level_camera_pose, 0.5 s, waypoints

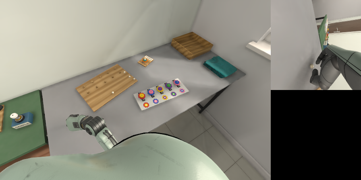R -345 718 297, -22 70 68, -95 0 -30, 10, tips 22 36 129, 23 78 131, 7 52 90, -13 48 80. Base. Head 24 54. Camera 741, 0 81 59, 100 0 0
R414680324478570568405500470010t500500500i500500500m500500500r500500500 B500500500 E500500

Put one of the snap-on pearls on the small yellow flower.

R414683324478570568405500470010t500499501r500500499
